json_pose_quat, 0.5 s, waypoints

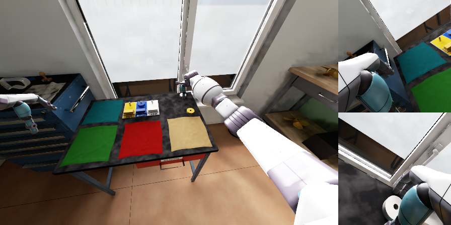R 1005 -278 820, 0 1 -100, 100 -9 0, 76, tips 21 10 154, 30 106 155, 6 106 154. L 659 509 1031, 0 0 -100, -100 0 0, 119, tips 21 13 152, 30 -130 154, 6 -130 154. Base. Head -10 45. Camera 204 -14 1426, 70 -12 -71, -17 -99 0
{"right": {"position": [1.005, -0.278, 0.820], "rotation": [0.003, -0.738, -0.675, 0.000], "gripper": 0.076, "thumb": [0.021, 0.010, 0.154], "index": [0.030, 0.106, 0.155], "middle": [0.006, 0.106, 0.154]}, "left": {"position": [0.659, 0.509, 1.031], "rotation": [0.000, -0.707, 0.707, 0.001], "gripper": 0.119, "thumb": [0.021, 0.013, 0.152], "index": [0.030, -0.130, 0.154], "middle": [0.006, -0.130, 0.154]}, "base": [0.000, 0.000, 0.000], "head": [-0.173, 0.787]}

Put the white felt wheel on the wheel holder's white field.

{"right": {"gripper": 0.063, "thumb": [0.021, 0.016, 0.154], "index": [0.030, 0.097, 0.155], "middle": [0.006, 0.098, 0.155]}, "head": [-0.171, 0.785]}
